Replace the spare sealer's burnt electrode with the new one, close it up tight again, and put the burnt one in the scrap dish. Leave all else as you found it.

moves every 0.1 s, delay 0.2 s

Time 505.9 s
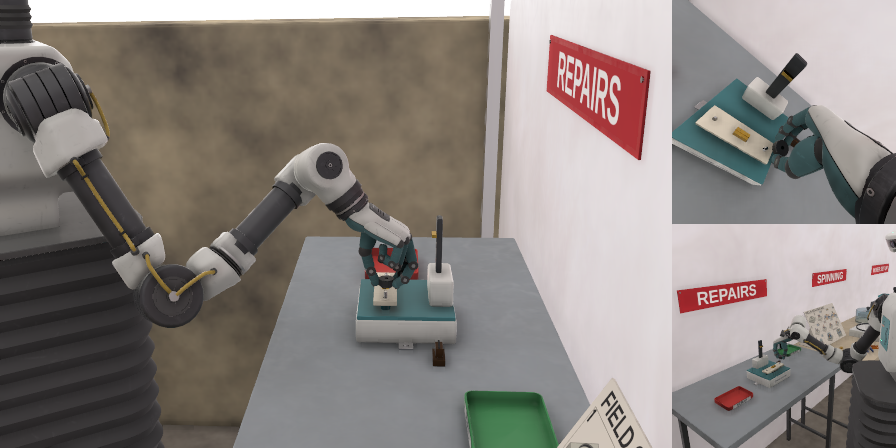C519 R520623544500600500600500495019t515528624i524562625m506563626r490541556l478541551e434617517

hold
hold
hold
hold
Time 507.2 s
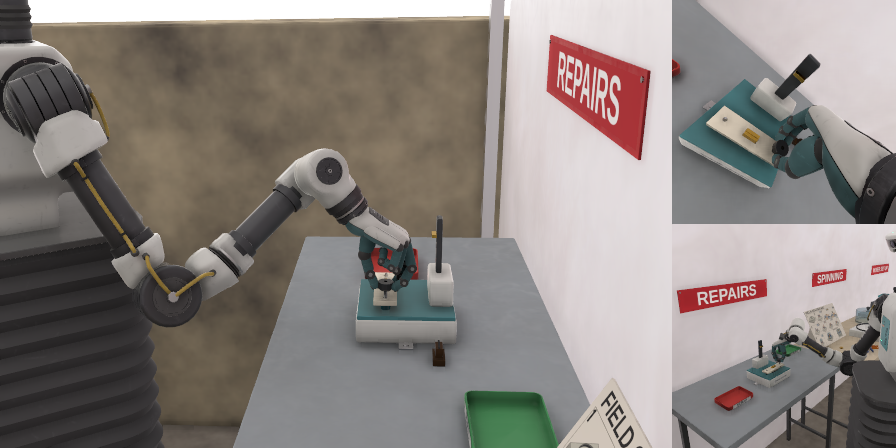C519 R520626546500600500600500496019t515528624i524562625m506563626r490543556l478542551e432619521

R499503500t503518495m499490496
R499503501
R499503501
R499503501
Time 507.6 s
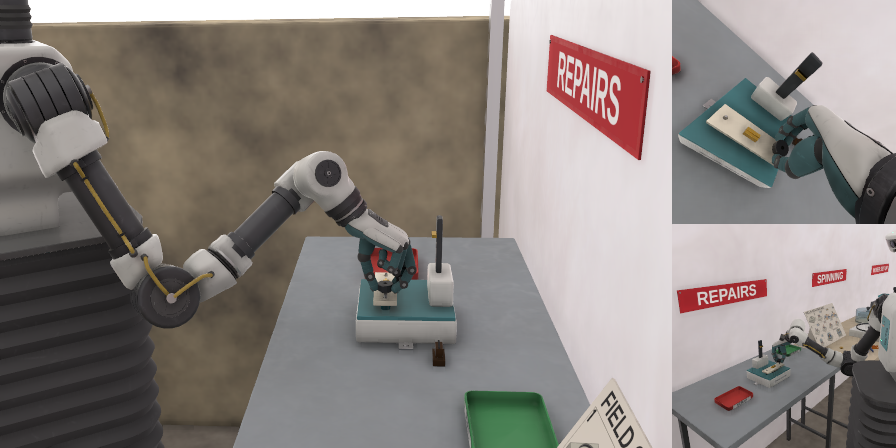C519 R520626546500600499600500497019t515528624i524562625m506563625r490543556l478542551e431619521

R499503501
R499504501
R499503501500509500500
R499502500500525500500
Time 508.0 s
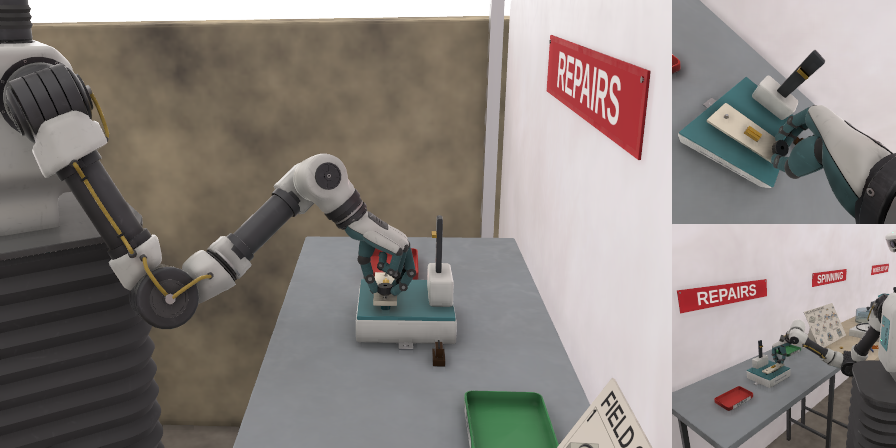C519 R520628546500600499600500497019t516528624i524562625m506562625r490543556l478542551e431619521

R499500501500539500500
R499500501500545500500
R499500501500538500500
R498500501500522500500
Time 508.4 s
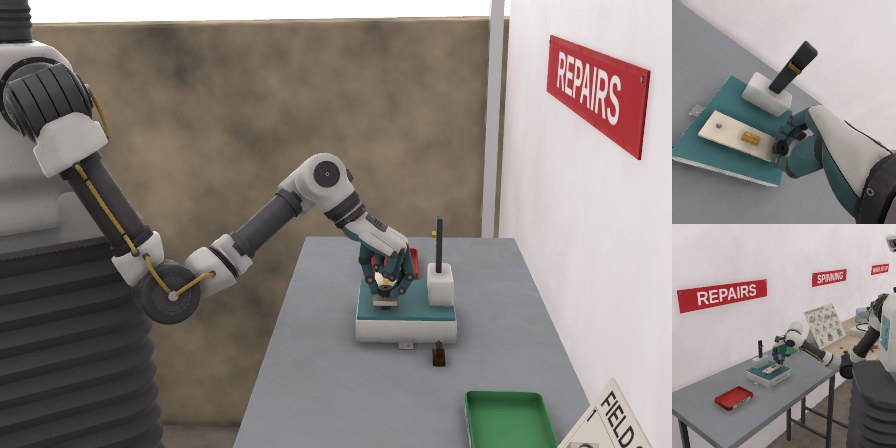C519 R520628546500600500596500471018t516529624i524562625m506562625r490543556l478542551e431620530

hold
hold
hold
Rt501509498i499495499m500495498
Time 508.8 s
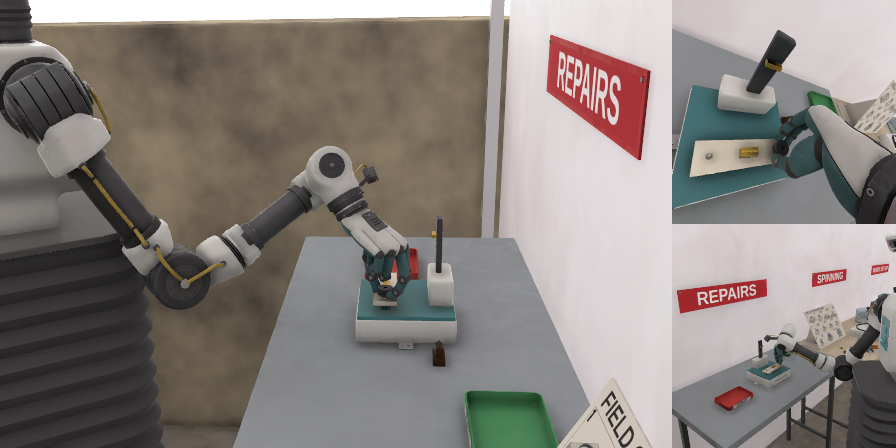C519 R520628546500600500580500440018t516529624i524562625m506562625r490543556l478542551e432618539

Rt500499500i500499500m500499500
Rt500498500i500502500m500502500
Rt500496500i500504500m500504500
Rt500492499i500509499m500509499r500499502l500499501
Rt500494500i500509499m500509499r500497503l501498505
R500500500t500497500i500505500m500505500r500498506l500499504
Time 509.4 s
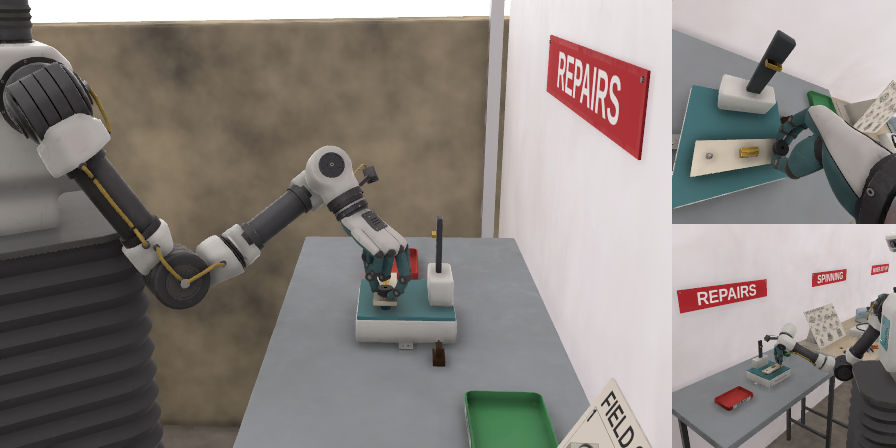C519 R520628546500600500580500440023t516526625i524565626m506565626r490543556l478542551e432618539

Rr500499504l501498504
R502499498t499501500r500500503l500499504
R505499495m501499500r500500502l501499504
R510499496r500500502
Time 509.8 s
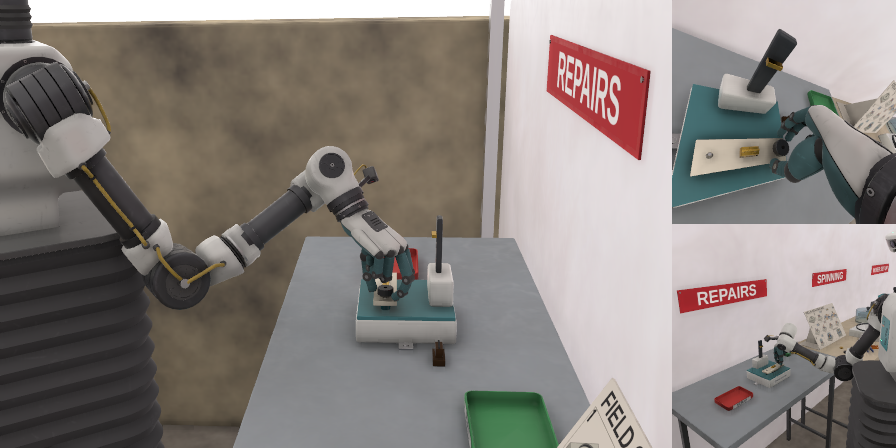C519 R520629546500600500580500440037t516521624i524572625m506573625r490541561l478540555e432618539

R515500502r500500502
R519499503r500500502l500500501
R522500498t503507500r500500502
R518500488t503510499r500500502
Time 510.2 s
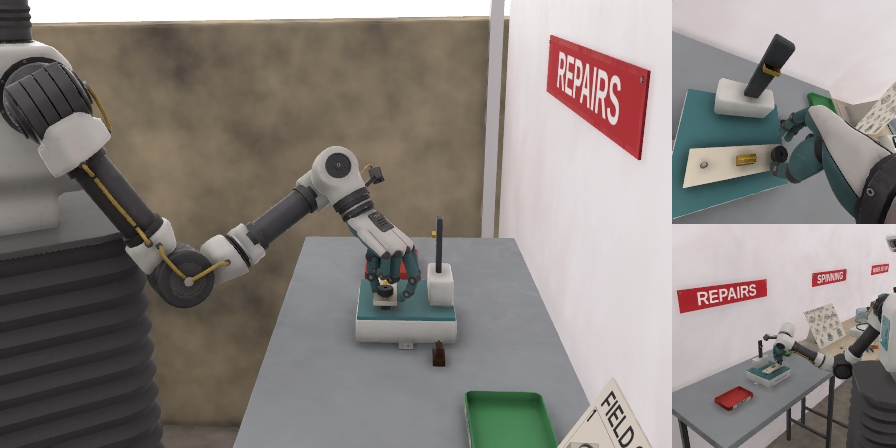C519 R523628545500600500580500440041t513516625i524572626m507572625r490541563l479539559e435617538

R509500480t500512499
R496500478t498510499
R485500482t495506499
R479500492
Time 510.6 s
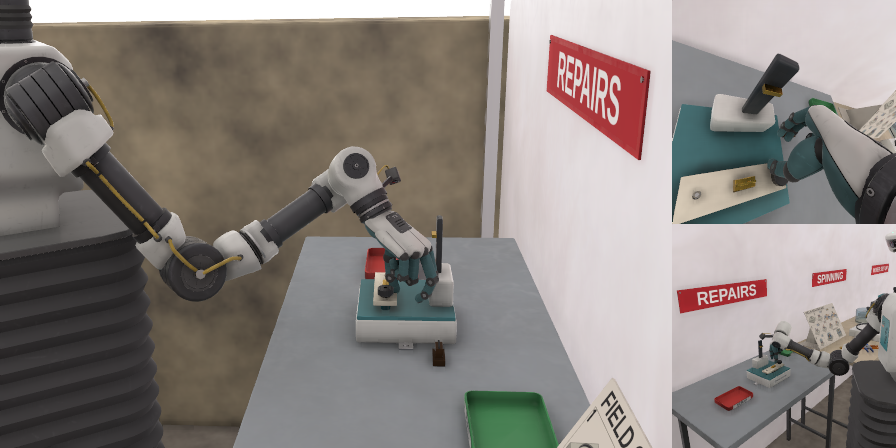C519 R530628542500600500580500440035t519521624i524572626m507572625r490540566l478539559e440614535

R478500505t497499500
R483500515t499496501
R492500521t500494501
R502501521t503491502
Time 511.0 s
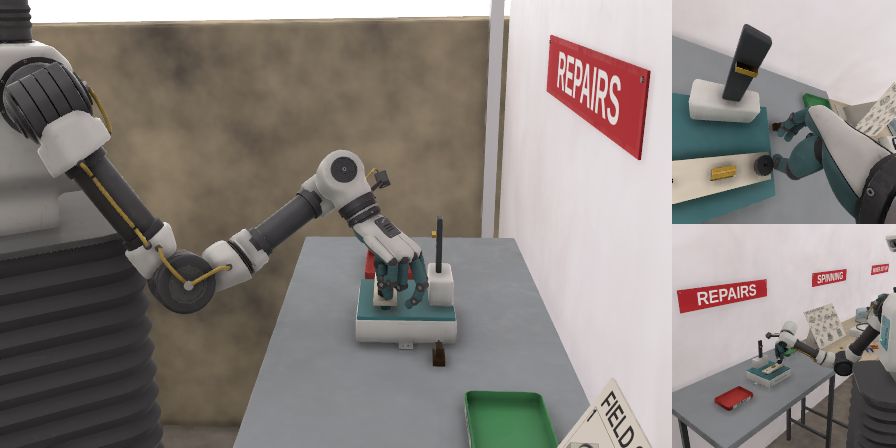C519 R523628538500600500580500440028t514529623i524572626m507572625r490540566l478539559e436617530

R512500519t507491502
R519500511t511496501
R523501499t512502500
R519501488t509506499
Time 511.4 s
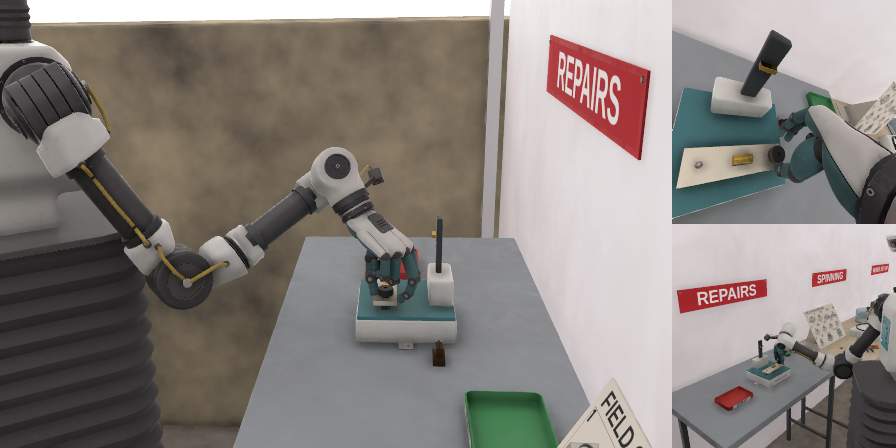C519 R522628545500600500580500441040t507517624i524572626m507572625r490540566l478539559e435617537

R510500480t504509499
R497499479t500508499
R486499482t496506500
R479500492t493502500
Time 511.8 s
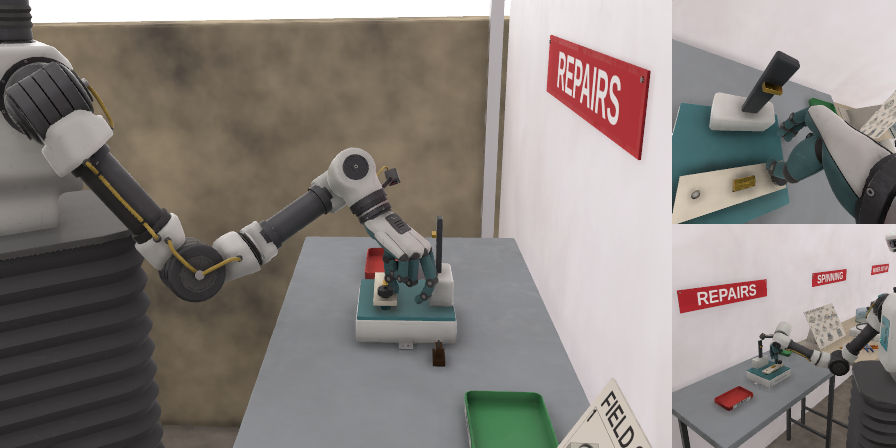C519 R529629542500600500580500441038t522518624i524572626m507572625r490540566l478539559e440614535

R476502504t491497501
R481502515t492493501
R490502522t495489502
R502502522t499488502
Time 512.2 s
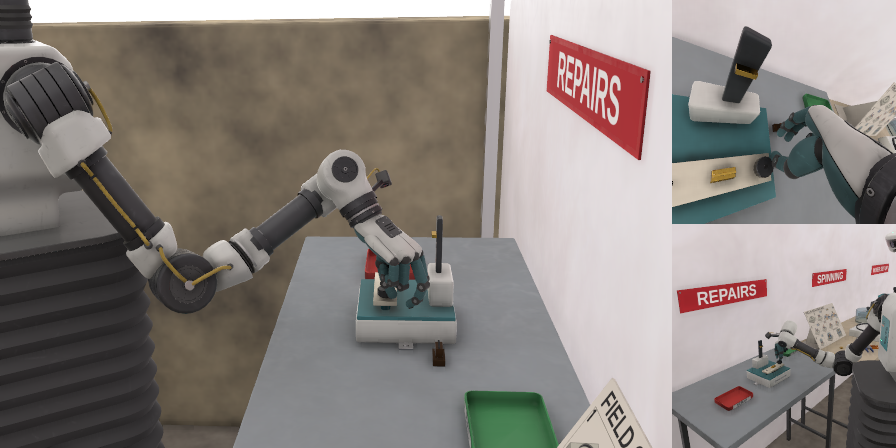C519 R524628538500600500580499440025t518532623i524572626m507572625r490540566l478539559e436617530

R512501519t504489502
R519500510t508495501
R522500499t510501501
R518500488t509506500
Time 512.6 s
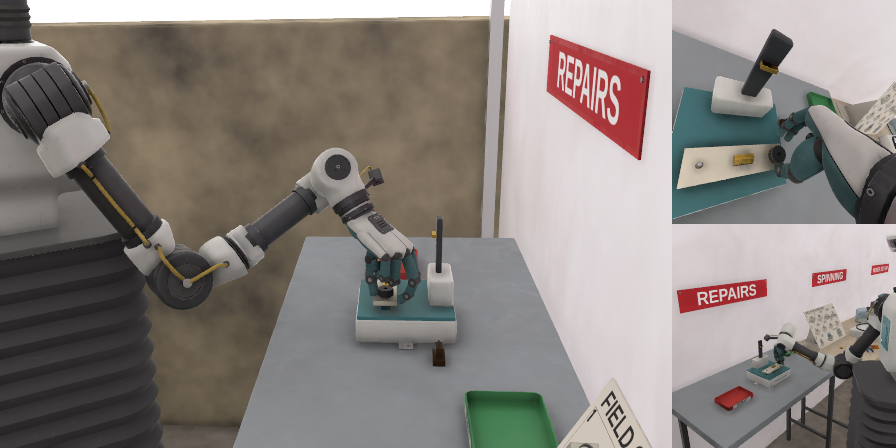C519 R523629545500600500580500441040t506517624i524572626m507572625r490540566l478539559e435617537

R510500481t505511499
R498500479t501513499
R487500481t496512499
R479500490t493508499
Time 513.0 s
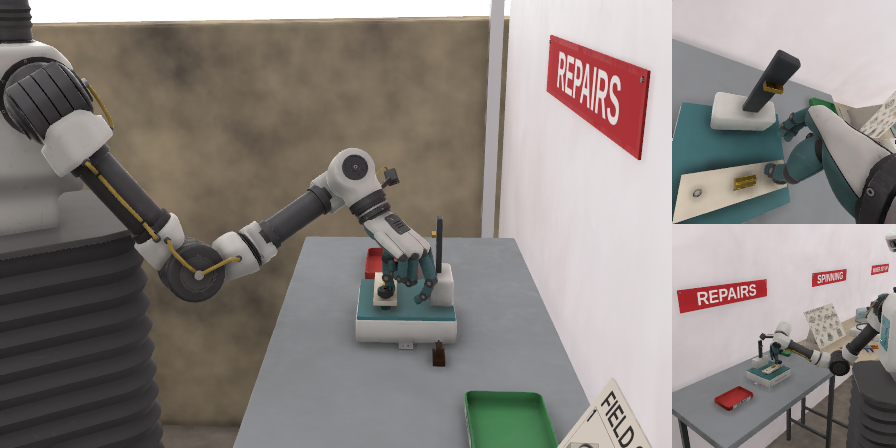C519 R529629543500600500580500440043t522514625i524572626m507572625r490540566l478539559e439614535

R476501503t491502500
R481501515t491496501
R490502522t493491502
R501502522t497487502
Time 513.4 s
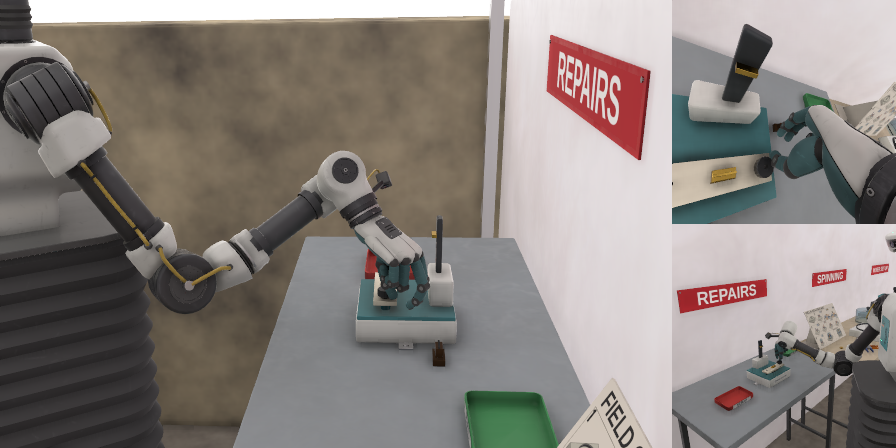C519 R524629538500600500580499440024t519533622i524572626m507572625r490540566l478539559e436617530

R511502519t503486502
R519501512t509490502
R523501501t513497502
R520500489t513505501
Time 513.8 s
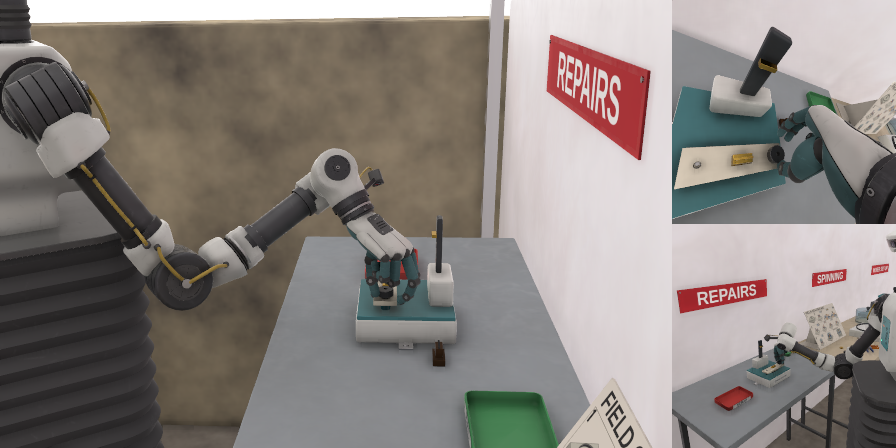C519 R522629544500600499580500440037t503520623i524572626m507572625r490540566l478539559e435617537

R511500480t509511500
R498500478t503514499
R486500481t497512499
R479500490t491510499
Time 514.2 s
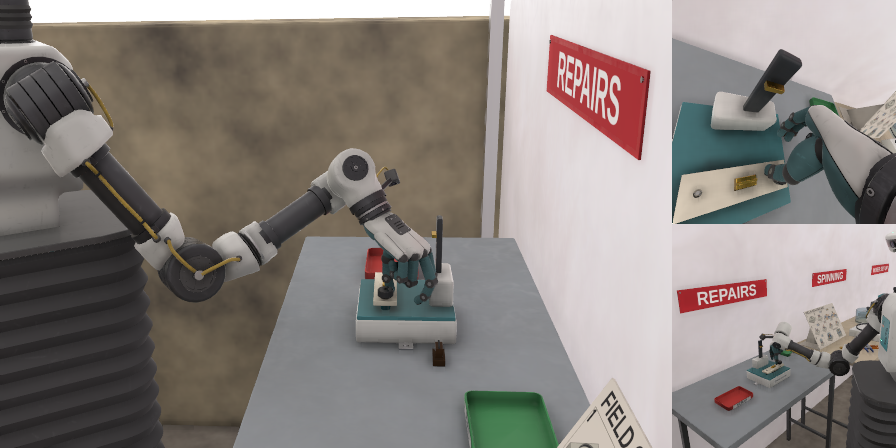C519 R529629543500600500580500440044t521513625i524572626m507572625r490540566l478539559e439614535

R477501503t492502500
R479501517t491496501
R483501527t494492502
R489501527t498487503
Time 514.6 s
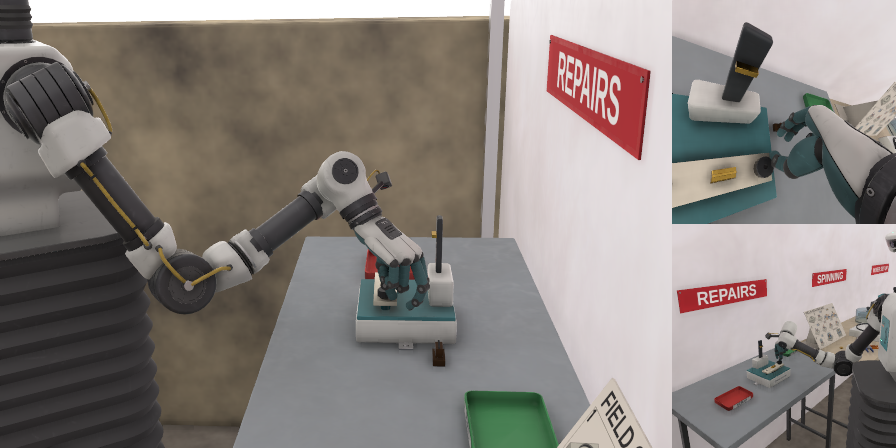C519 R524629538500600500580499440025t519532623i524572626m507572625r490540566l478539559e436617530

R495501519t504486502
Rt504492501
Rt503498500
Rt502502500
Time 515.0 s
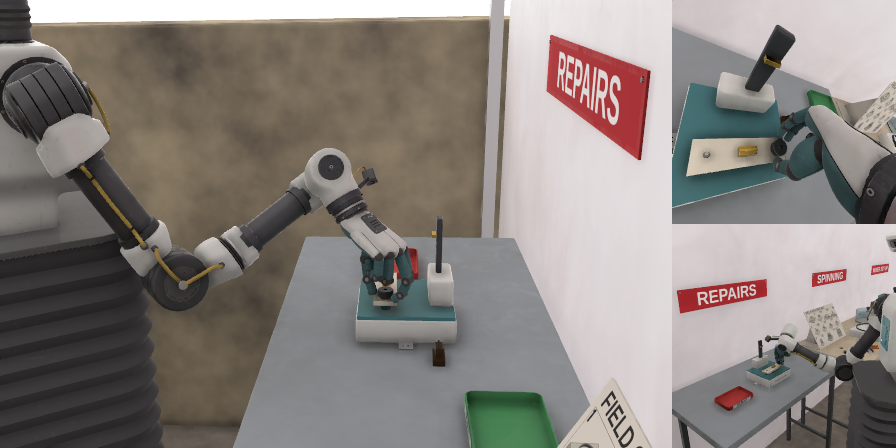C519 R519629546500600500580500440034t512523625i524572626m507572625r490540566l478539559e432618538

hold
Rm499500500
hold
hold
R504499497
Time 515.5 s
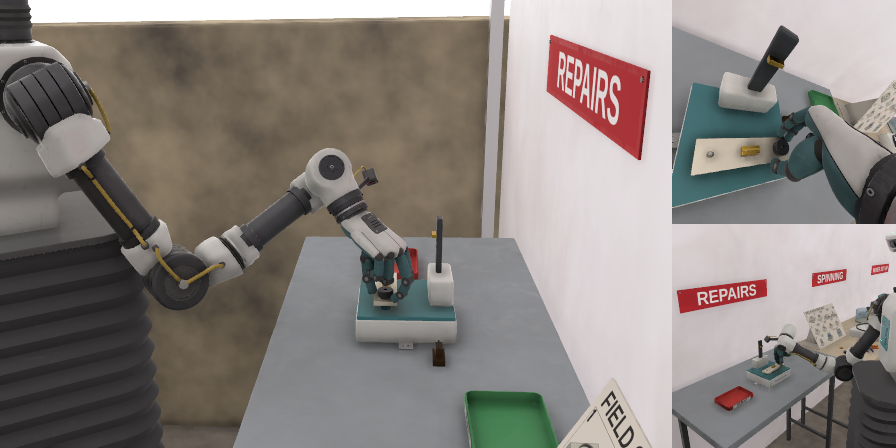C519 R520629546500600500580500440035t515522625i524572626m506572625r490540566l478539559e432618538

R509499495
R514499498
R517500504m501500500
R520500500
R520500493t502509499
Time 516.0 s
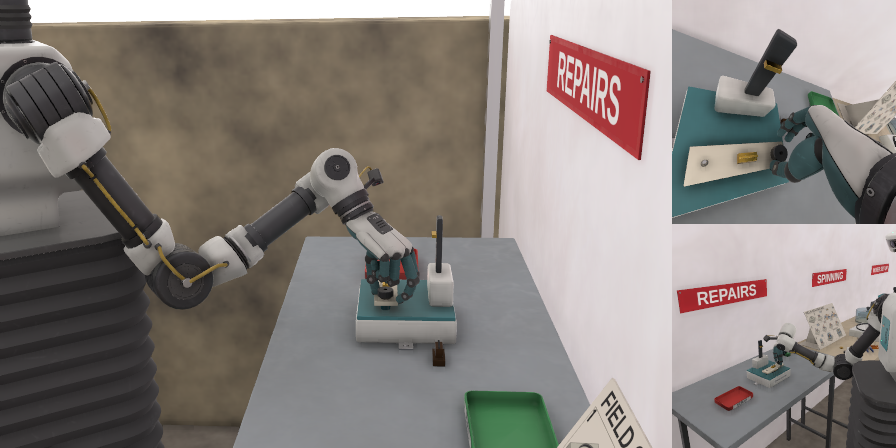C519 R522629545500600500580500440039t514517625i524572626m506572625r490540566l478539559e434617537

R513500483t501511499
R503500478t498511498
R490500479t496508499
R481501487
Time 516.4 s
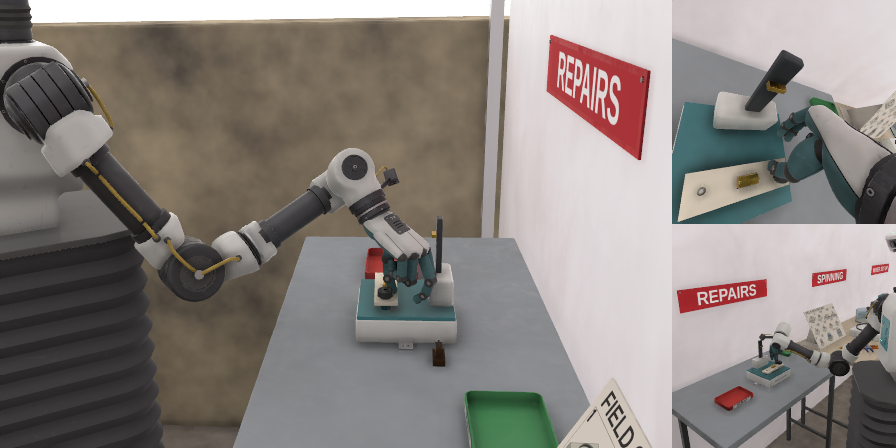C519 R529629544500600500580500440038t519519625i524572626m507572625r490540566l478539559e439614536

R478500499t498499500
R479500510t499496501
R486500519t500494501
R495501524t501493501
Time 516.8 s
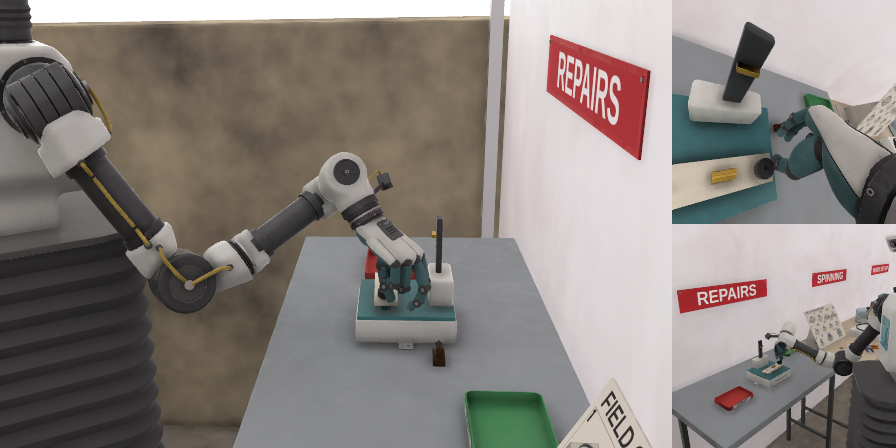C519 R524629538500600500580500440029t514528623i524572626m507572625r490540566l478539559e436617530

R507501522t504490502
R517500517t509490502
R523499505t512496501
R523499494t512503500
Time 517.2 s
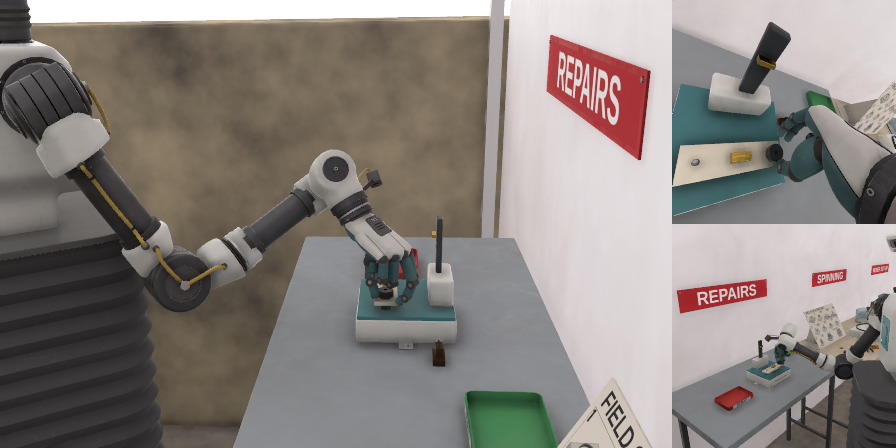C519 R521629544500600499580500440035t506522623i524572626m507572625r490540566l478539559e434617536

R515500482t506506500
R504500478t502508500
R490500480t499507500
R481500487t495505499
